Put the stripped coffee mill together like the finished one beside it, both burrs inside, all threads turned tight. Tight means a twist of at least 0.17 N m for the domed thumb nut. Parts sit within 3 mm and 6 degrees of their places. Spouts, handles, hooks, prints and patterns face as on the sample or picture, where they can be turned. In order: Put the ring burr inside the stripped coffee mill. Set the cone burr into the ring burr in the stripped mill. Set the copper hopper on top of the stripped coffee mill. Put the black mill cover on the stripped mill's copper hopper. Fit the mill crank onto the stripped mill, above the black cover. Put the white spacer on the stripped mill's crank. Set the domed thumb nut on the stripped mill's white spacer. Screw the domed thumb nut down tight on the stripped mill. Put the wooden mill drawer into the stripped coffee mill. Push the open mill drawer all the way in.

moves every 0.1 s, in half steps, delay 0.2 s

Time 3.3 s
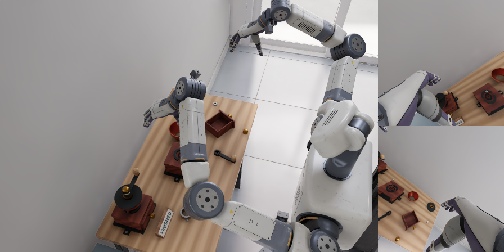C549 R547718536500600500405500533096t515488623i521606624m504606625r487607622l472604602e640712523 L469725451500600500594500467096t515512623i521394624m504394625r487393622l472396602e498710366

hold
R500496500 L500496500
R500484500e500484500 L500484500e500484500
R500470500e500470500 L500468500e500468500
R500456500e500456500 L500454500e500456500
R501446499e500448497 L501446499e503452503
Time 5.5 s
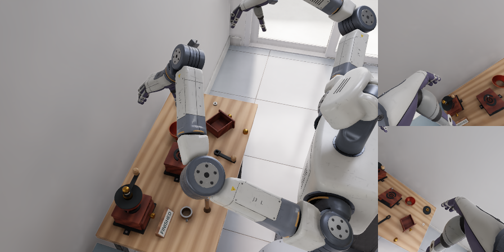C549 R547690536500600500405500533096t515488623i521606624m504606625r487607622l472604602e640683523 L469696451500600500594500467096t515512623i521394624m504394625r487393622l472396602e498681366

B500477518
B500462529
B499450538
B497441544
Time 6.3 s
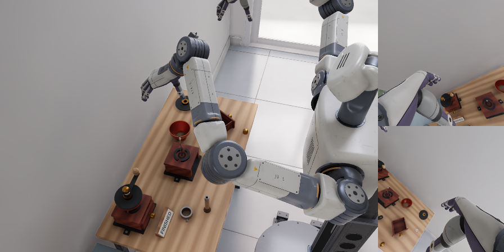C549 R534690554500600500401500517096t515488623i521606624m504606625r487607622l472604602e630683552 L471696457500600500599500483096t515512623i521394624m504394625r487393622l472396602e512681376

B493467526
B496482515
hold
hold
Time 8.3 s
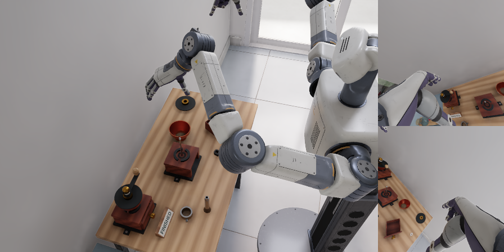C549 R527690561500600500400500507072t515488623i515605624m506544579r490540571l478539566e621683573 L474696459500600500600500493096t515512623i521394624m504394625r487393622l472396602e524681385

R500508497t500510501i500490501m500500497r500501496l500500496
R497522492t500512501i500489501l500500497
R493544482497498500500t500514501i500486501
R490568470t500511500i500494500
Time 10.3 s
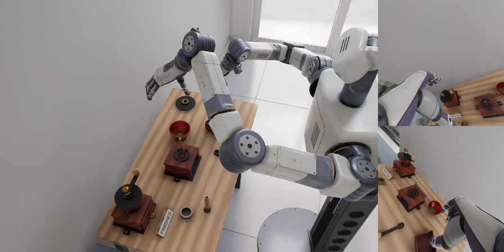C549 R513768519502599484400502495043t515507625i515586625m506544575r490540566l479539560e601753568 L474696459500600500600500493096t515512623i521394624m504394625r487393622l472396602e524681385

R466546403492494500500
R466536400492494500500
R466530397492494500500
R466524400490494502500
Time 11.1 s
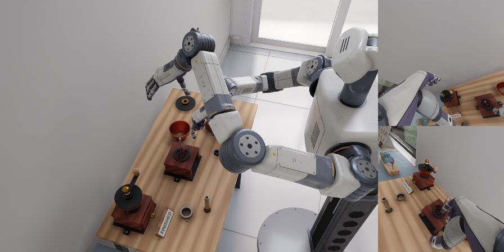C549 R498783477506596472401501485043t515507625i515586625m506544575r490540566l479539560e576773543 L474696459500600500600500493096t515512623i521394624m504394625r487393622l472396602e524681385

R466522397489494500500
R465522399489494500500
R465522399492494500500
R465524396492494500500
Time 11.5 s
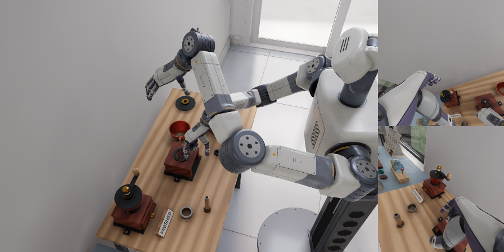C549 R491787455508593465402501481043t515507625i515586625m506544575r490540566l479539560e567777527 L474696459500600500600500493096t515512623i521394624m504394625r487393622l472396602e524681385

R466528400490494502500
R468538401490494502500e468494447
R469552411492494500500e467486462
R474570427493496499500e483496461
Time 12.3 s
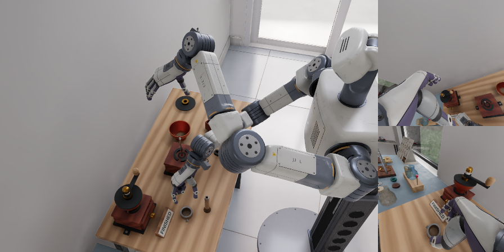C549 R480810420511590457404499473043t515507625i515586625m506544575r490540566l479539560e558778504 L474696459500600500600500493096t515512623i521394624m504394625r487393622l472396602e524681385

R499542501
R500520503
hold
hold
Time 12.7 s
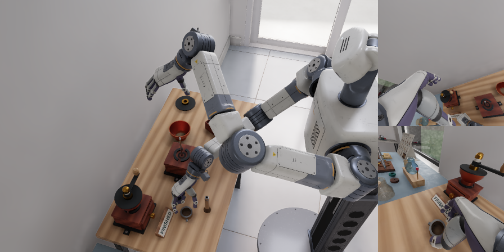C549 R479820419511589456404499473043t515507625i515586625m506544575r490540566l479539560e560780502 L474696459500600500600500493096t515512623i521394624m504394625r487393622l472396602e524681385

hold
R501508501
R501516501
R501526501
R500528500t500505500i500495500
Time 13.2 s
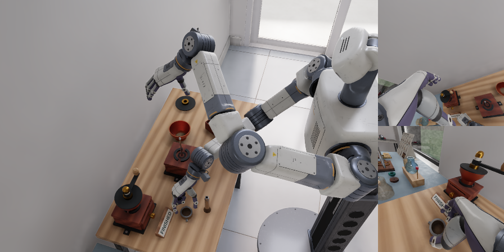C549 R479821419511589456404498473043t515507625i515586625m506544575r490540566l479539560e560781502 L474696459500600500600500493096t515512623i521394624m504394625r487393622l472396602e524681385

R500528500
R500520500i500495500
R501512501t500503500i500495500
Rt500503500i500495500
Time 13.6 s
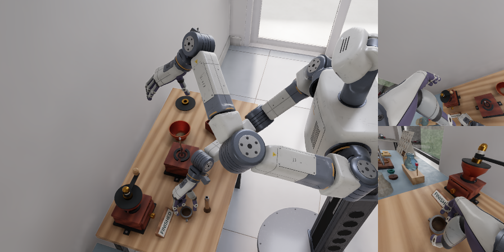C549 R479827419511589456404498473036t515512625i515581626m506544575r490540566l479539560e561781501 L474696459500600500600500493096t515512623i521394624m504394625r487393622l472396602e524681385

R500500500t500503500i500495500
Rt500504500i500495500
Rt500499500i499500500
Rt500503499i500496499m500500499r500500499l500500499
R500500500499500499500t500505499i500494499m500500497r500500497l500500497
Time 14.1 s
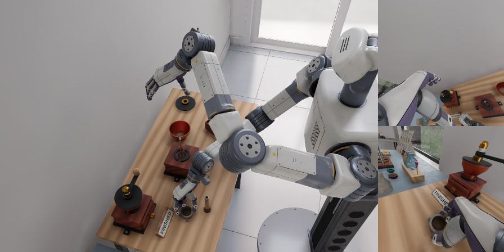C549 R479827419511589456404498473031t515514624i515576625m506544574r490540566l479539560e561781501 L474696459500600500600500493096t515512623i521394624m504394625r487393622l472396602e524681385

Rt500507499l501500497
Rm500500497r500500497
Ri501494500m500500497r500500497l501501498
R500498500t501506500m500500497l500500498
R500484500m500500497r500501498l500500498
R500466503
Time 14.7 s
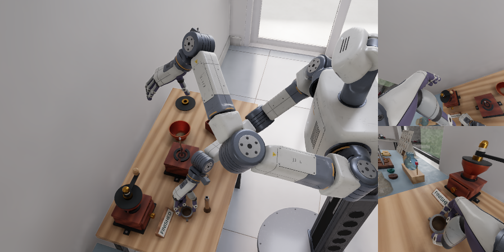C549 R479827419511589456404499473030t515515624i515576626m506544570r491540562l479540556e561781501 L474696459500600500600500493096t515512623i521394624m504394625r487393622l472396602e524681385

R499438510500502500500
R499420521i500494499m500500499r499501498l500501499
R498408537500504500500
R496410552500506500500
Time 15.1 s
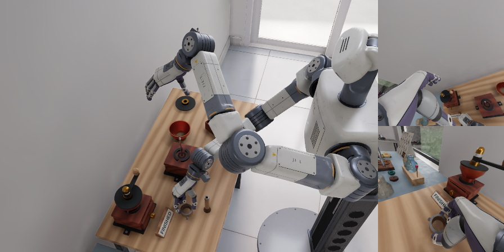C549 R479818421511589456404499474030t515515624i515575626m506544567r491541560l479539555e560780504 L474696459500600500600500493096t515512623i521394624m504394625r487393622l472396602e524681385

R495418565500508500500
R494424575500508500500e496480558
R495430579500508500500e497478561
R495428582500510500500
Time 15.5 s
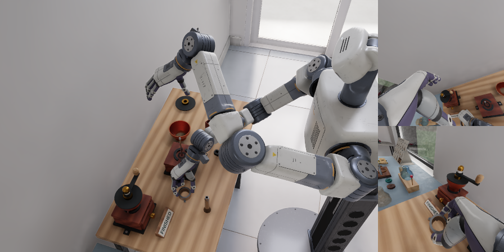C549 R479802430509589456403498478030t515515624i515575626m506544567r490542559l479540554e559778511 L474696459500600500600500493096t515512623i521394624m504394625r487393622l472396602e524681385

R497430581500510497500
R494428581499508499500
R493428582500508500500
R494432584500510500500
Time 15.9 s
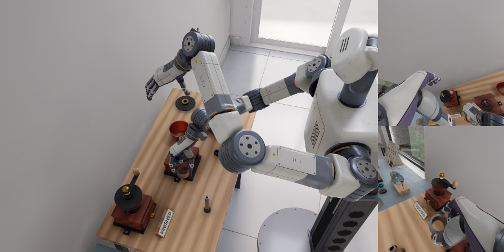C549 R478787447506589455401499485030t515515624i515575626m506544567r490542559l479540554e559774523 L474696459500600500600500493096t515512623i521394624m504394625r487393622l472396602e524681385

R495436582500510500500
R495442582500510500500
R495464576501512499500
R497496564501512499500
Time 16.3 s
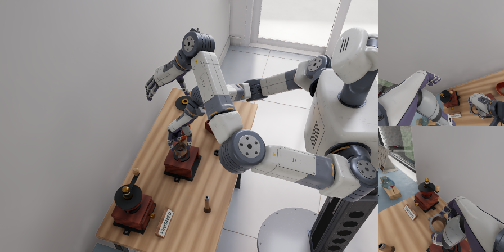C549 R476773464502589454400498491030t515515624i515575626m506544567r490542559l479540554e559768533 L474696459500600500600500493096t515512623i521394624m504394625r487393622l472396602e524681385

R498534548500512500500
R499566533500512500500
R500590517500510500500
R500600506500510500500
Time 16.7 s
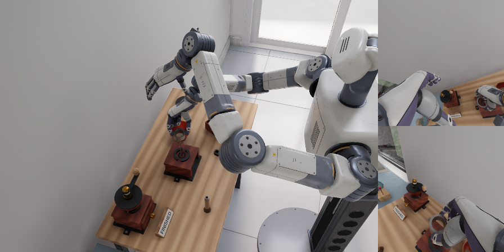C549 R475773479498589455400499501030t515515624i515575626m506544567r490542559l479540554e566768540 L474696459500600500600500493096t515512623i521394624m504394625r487393622l472396602e524681385

R500602500500508500500
R501594499
R500572500500502500500
R500548500
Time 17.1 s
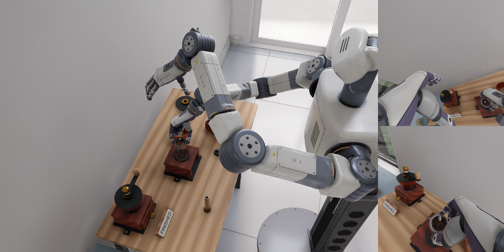C549 R475794480496589455400499507030t515515624i515575626m506544567r490542559l479540554e573775538 L474696459500600500600500493096t515512623i521394624m504394625r487393622l472396602e524681385

R500522500
hold
hold
hold
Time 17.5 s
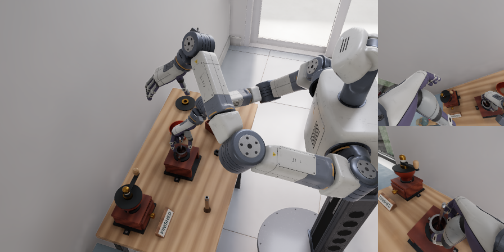C549 R475803480496589455400499508030t515515624i515575626m506544567r490542559l479540554e575777537 L474696459500600500600500493096t515512623i521394624m504394625r487393622l472396602e524681385

Rt499506499i501494499
hold
R500502500
R500508500500502500500
R500512500
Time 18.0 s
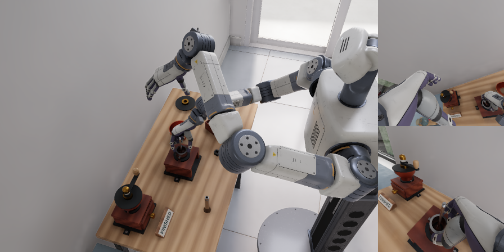C549 R475802480496589455400499508030t514515624i515575625m506544567r490542559l479540554e575777537 L474696459500600500600500493096t515512623i521394624m504394625r487393622l472396602e524681385

R500510500t502506500
R499510501
R500512500
R500512500
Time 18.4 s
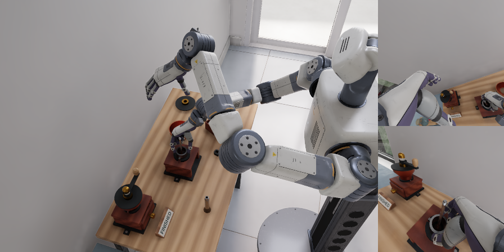C549 R475805480495589455400499509030t514514624i515575625m506544567r490542559l479540554e576777536 L474696459500600500600500493096t515512623i521394624m504394625r487393622l472396602e524681385

R500510500
hold
hold
R500502500t500505500i500496500
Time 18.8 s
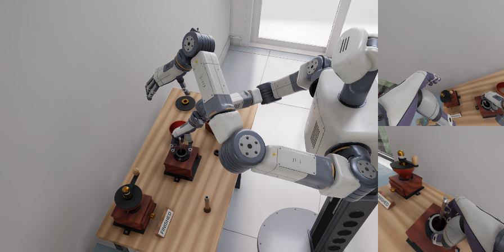C549 R475807480495589455400499509030t515514624i515575625m506544567r490542559l479540554e576778536 L474696459500600500600500493096t515512623i521394624m504394625r487393622l472396602e524681385

Rt500501500i500499500
Rt500499500i500501500
Rt500496500i500503500
Rt500494500i500504500
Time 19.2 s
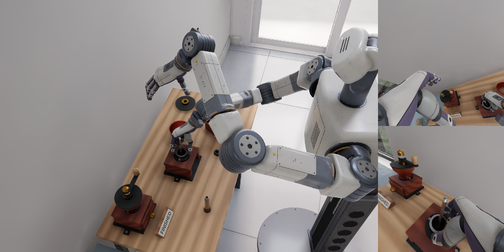C549 R475807480495589455400499509031t515514625i515577626m506544567r490542559l479540554e576778536 L474696459500600500600500493096t515512623i521394624m504394625r487393622l472396602e524681385

Rt500494500i500506500m500500503r500499503l500500502
Ri500504500m500500505r500499505l500500503
Rt500501500m500500506l500500503
R500498500t500501500i500501500r500499503
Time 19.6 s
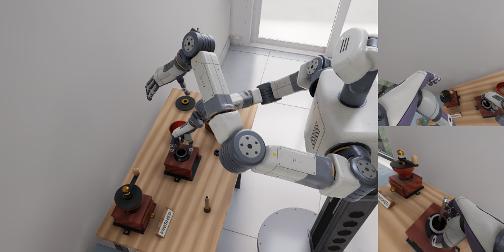C549 R475807480495589455400499509039t515508625i515582626m506544570r490541562l478540555e576778536 L474696459500600500600500493096t515512623i521394624m504394625r487393622l472396602e524681385

R500486500t500502500r500500502l500500502
R500470500m500500501r500500502
R500446500e486482514
R500430500
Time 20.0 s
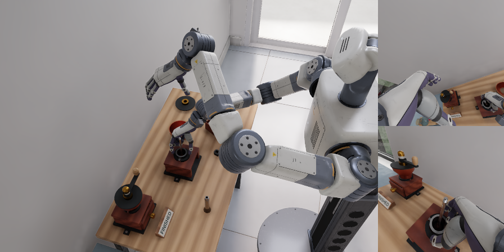C549 R475805480495589455400499509038t515510625i515583626m506544573r490540565l478540558e576778536 L474696459500600500600500493096t515512623i521394624m504394625r487393622l472396602e524681385

R500418500l501499501
R500416500
R500416500
R500422500
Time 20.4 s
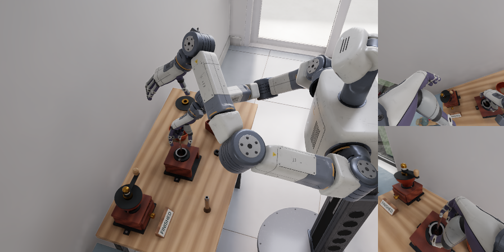C549 R475788480495589455400499509038t515510625i515583626m506544574r490540566l479539559e571773539 L474696459500600500600500493096t515512623i521394624m504394625r487393622l472396602e524681385

R500440500
R500458500
R500480500
hold
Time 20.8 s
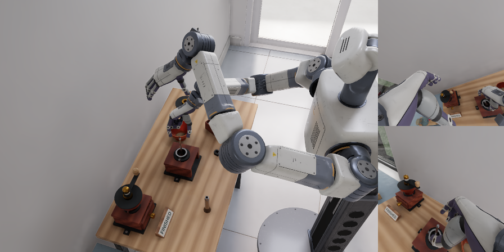C549 R475775480495589455400499509038t515510625i515583626m506544574r490540566l479539559e566768540 L474696459500600500600500493096t515512623i521394624m504394625r487393622l472396602e524681385

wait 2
Rt500498500i501504500m500500504
Rt500491501i503511501m499505523
Rt500483500i505515500m499528544
Rt500481498i506517498m500551543
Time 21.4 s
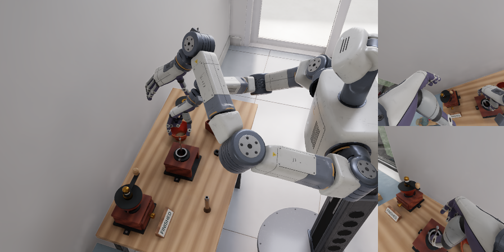C549 R475774480495589455400499509040t515509625i515586626m506543577r490540566l479539559e566768540 L474696459500600500600500493096t515512623i521394624m504394625r487393622l472396602e524681385

Ri505511498m501551525
Ri504507499m501536507
Rm501517500
Rt500499500
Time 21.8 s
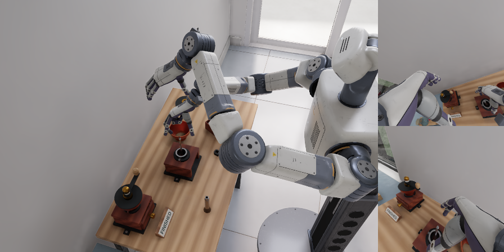C549 R475774480495589455400499509091t515490624i522604625m505589625r490540566l479539559e566768540 L474696459500600500600500493096t515512623i521394624m504394625r487393622l472396602e524681385

Rt500499500
Rm500501500
hold
R499490499t500512501i500488500m500487500
R501476496501498501500m500487500
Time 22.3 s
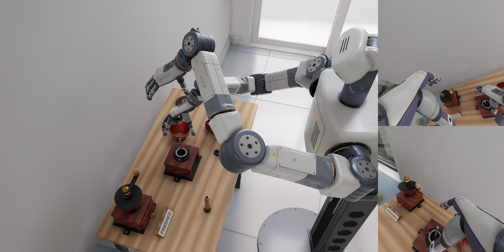C549 R475774480495589455400499509096t515488623i524604625m506606625r490540566l479539559e566768540 L474696459500600500600500493096t515512623i521394624m504394625r487393622l472396602e524681385

R507468484504494501500t500513501i500489500m500488500
R514474469509490503500t500512500i500489500m500488500
R523490445511482503500t500513500i500487500m500488500
R533510423517476503500t500512500i500489500m500488500
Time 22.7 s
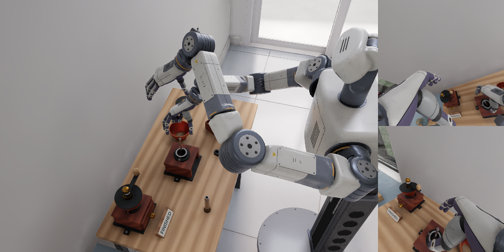C549 R476770478496590456400498506075t515501624i524591625m506592625r490540566l479539559e563766539 L474696459500600500600500493096t515512623i521394624m504394625r487393622l472396602e524681385

R538522412521472504500t500511500i500488500m500488500
R541528406523470505500t500510500i500490500m500488500
R543530405521470504500t500509500i500495500m500495500
R544530403521470504500t500503500i500497500m500496500
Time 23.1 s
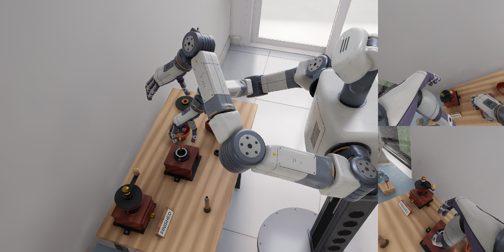C549 R482771465499594466401496491048t515515625i524577626m506578625r490540566l479539559e560767535 L474696459500600500600500493096t515512623i521394624m504394625r487393622l472396602e524681385

R543528402521468504500t500503500
R543528405520468505500t500502499i500497499m500497499r500500499
R541534406520470505500t500500499i500499500m500500501r500500501
R541546409520472505500t500501500m500500501r500500501
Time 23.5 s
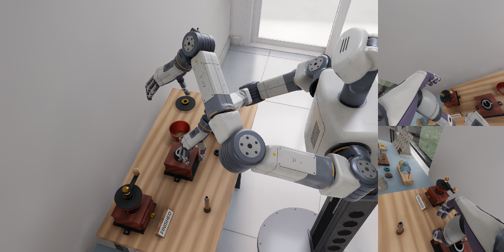C549 R492778443502599484406496465033t515523625i524570625m506570625r490540566l479539559e553768522 L474696459500600500600500493096t515512623i521394624m504394625r487393622l472396602e524681385

R534560425518476504500
R526576445514482503500e502514469
R515576467507488501500m500500499
R508560486
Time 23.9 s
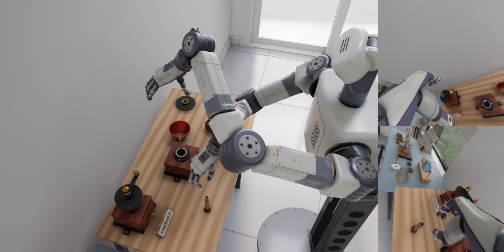C549 R500789426500600498415499448031t515524624i524569625m506570626r490540567l479539559e551770512 L474696459500600500600500493096t515512623i521394624m504394625r487393622l472396602e524681385

R503536497
hold
hold
hold
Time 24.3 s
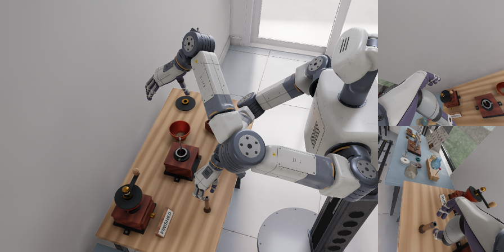C549 R502800423500600500417500445031t515524624i524569626m506570625r490540567l479539559e553773511 L474696459500600500600500493096t515512623i521394624m504394625r487393622l472396602e524681385

R500512500
R499524501
R499536501
R500542500t500505500i500495500m500496500
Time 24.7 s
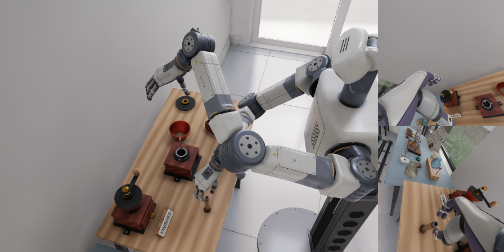C549 R502803423500600500417500445031t515524624i524569626m506570625r490540567l479539559e554774511 L474696459500600500600500493096t515512623i521394624m504394625r487393622l472396602e524681385

R501540499
R500530500i500494500m500496500
R500516500t500504500i500494500m500496500
Rt500504500i500494500m500496500
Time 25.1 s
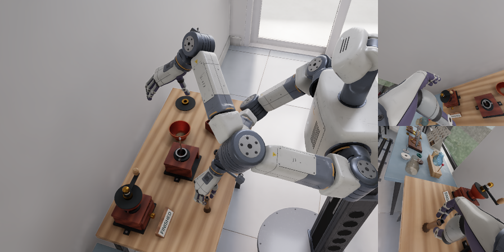C549 R502810423500600500417500445023t515528624i524565626m506567625r490540567l479539559e556776511 L474696459500600500600500493096t515512623i521394624m504394625r487393622l472396602e524681385

Rt500504500i500494500m500496500
Rt500504500i500494500m500496500
Rt500499500i500497500m500496500
Rt500499500i500500499m500495500
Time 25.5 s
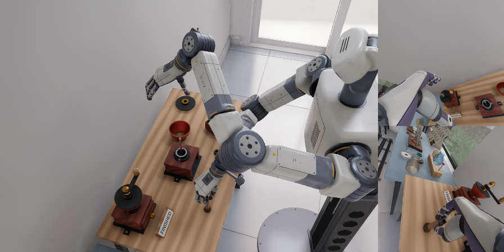C549 R502811423500600500417500445013t515532625i524558626m506562625r490540567l479539559e557776511 L474696459500600500600500493096t515512623i521394624m504394625r487393622l472396602e524681385

Rt501507498i499496498m500499499r500500499
Rt501515496i499493498m500498498r500500497l500500498
Rt501515496m500498498l501500497
Rm500495498r500500497
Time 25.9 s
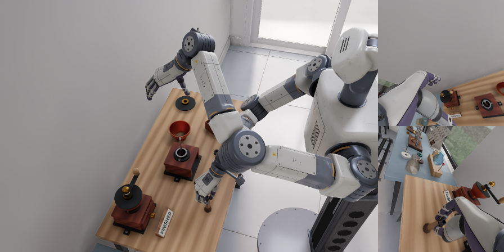C549 R502811423500600500417500445010t515533624i524556625m506561625r490540565l479539559e557776511 L474696459500600500600500493096t515512623i521394624m504394625r487393622l472396602e524681385

R500496500i498494498m500492497r500500497l501501497
R500482500r500500497
R497462500t501512496r500500497l500500498
R496434504m499492497r500500497l500500498
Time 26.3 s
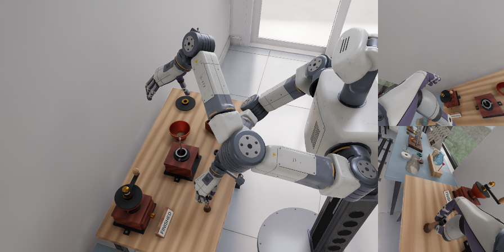C549 R502810423500600500417500445008t515535624i524554625m507561625r490540562l479540555e557776511 L474696459500600500600500493096t515512623i521394624m504394625r487393622l472396602e524681385

R494410511500502500500t501514496i499494498l500500498
R489396526500504500500t502515495i499493497m499490496r500501497l500501498e465460513
R482396538500504500500t502516495l500501498
R475406554500506500500m500489495
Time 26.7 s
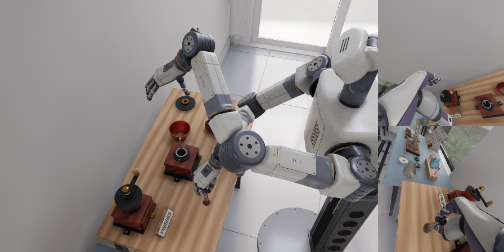C549 R500793426500600500416500446007t515536624i524553625m506561625r490540558l479540553e551771512 L474696459500600500600500493096t515512623i521394624m504394625r487393622l472396602e524681385

R468418567501508499500r500501499l500501499
R463430578501510499500
R460438587500512500500
R460444590500512500500t500515494r499501499
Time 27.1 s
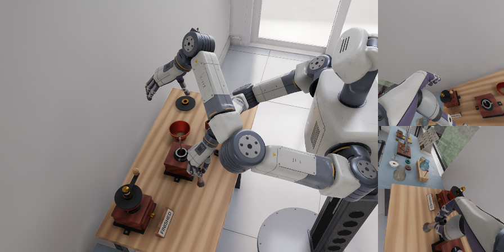C549 R495777437500600500413500450006t516536624i524552624m506561625r490541557l478542551e547764517 L474696459500600500600500493096t515512623i521394624m504394625r487393622l472396602e524681385

R457444590500512500500
R457446590501512499500
R457446590501510499500
R460448587500510500500
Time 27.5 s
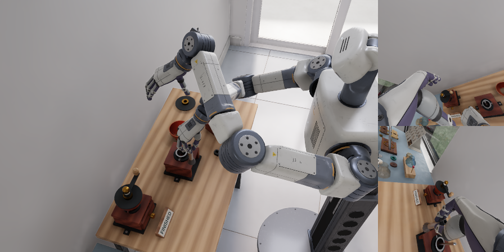C549 R486765456500600500409500458006t516536624i524552624m506561625r490542556l478542551e547758527 L474696459500600500600500493096t515512623i521394624m504394625r487393622l472396602e524681385

R461452583501510501500
R468466570501510501500
R477486553500508500500
R485508530
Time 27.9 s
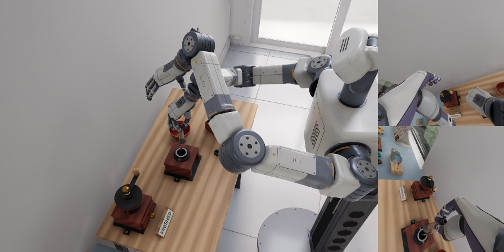C549 R478755474500600500407500464006t516536624i524552624m506561625r490542556l478542551e547750535 L474696459500600500600500493096t515512623i521394624m504394625r487393622l472396602e524681385

R493522513
R499520504t500515495i499496499m499488495r500501500
hold
hold
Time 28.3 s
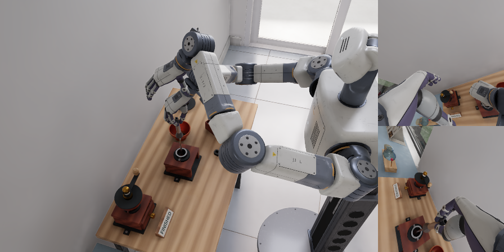C549 R475757479501600500406501467006t516536624i524552624m506561625r490542556l478542551e549750538 L474696459500600500600500493096t515512623i521394624m504394625r487393622l472396602e524681385

hold
R500500497
R500504494
R500508494
